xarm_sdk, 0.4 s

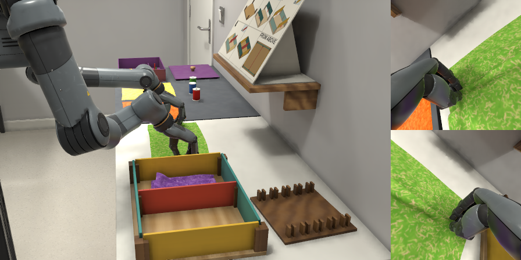R 473 -34 835, 0 0 -100, 97 -24 0, 0, tips 17 38 122, 24 53 124, 6 54 124, -13 50 121. L 553 256 836, 0 -1 -100, -97 25 0, 0, tips 17 -39 122, 24 -54 124, 6 -56 124, -13 -52 121. Base. Camera 39 -1104 1416, 37 84 -38, 91 -40 0
right.set_servo_cartesian([473.1, -34.1, 835.4, 180.0, -0.1, 76.3])
right.set_gripper_position(0)
right.move_thumb(17.1, 38.5, 121.9)
right.move_index(24.0, 53.0, 123.5)
right.move_middle(5.6, 54.2, 123.9)
right.move_ring(-12.9, 50.2, 120.9)
left.set_servo_cartesian([553.5, 255.9, 835.7, -179.9, -0.6, -104.7])
left.set_gripper_position(0)
left.move_thumb(17.3, -39.4, 121.9)
left.move_index(24.1, -54.2, 123.8)
left.move_middle(5.6, -56.0, 124.0)
left.move_ring(-13.0, -52.1, 120.9)
base.move(0.0, 0.0, 0.0)

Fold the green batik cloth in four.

right.set_servo_cartesian([472.2, -34.6, 843.4, 180.1, 0.0, 76.3])
right.move_thumb(18.1, 44.3, 120.1)
right.move_index(24.0, 49.8, 122.4)
right.move_middle(5.6, 52.4, 123.6)
right.move_ring(-12.8, 48.6, 120.9)
left.set_servo_cartesian([552.9, 257.1, 844.8, -180.0, -0.5, -104.7])
left.set_gripper_position(4)
left.move_thumb(18.3, -45.4, 120.2)
left.move_index(24.1, -49.1, 122.1)
left.move_middle(5.6, -52.8, 123.0)
left.move_ring(-13.0, -49.5, 120.9)
base.move(0.1, 0.0, 0.0)
